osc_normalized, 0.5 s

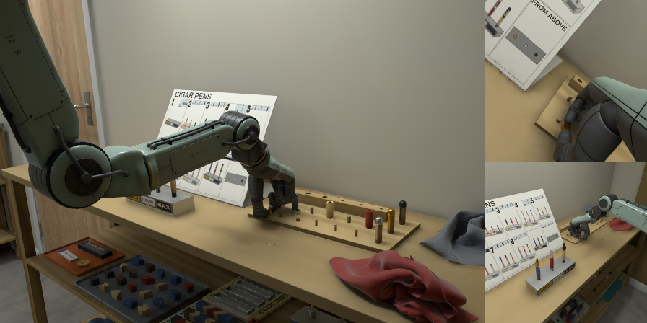R 621 202 9, 2 0 -100, 89 45 2, 4, tips 23 39 129, 24 72 131, 8 52 89, -13 48 80. Camera 134 -702 414, 41 88 -26, 90 -43 -4

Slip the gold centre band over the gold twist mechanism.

[0.000, 0.000, 0.003, 0.000, 0.000, 0.000, 1.00, 0.000, 0.008, -0.011, -0.001, -0.022, -0.014, 0.000, 0.000, -0.026, 0.000, 0.000, -0.026]
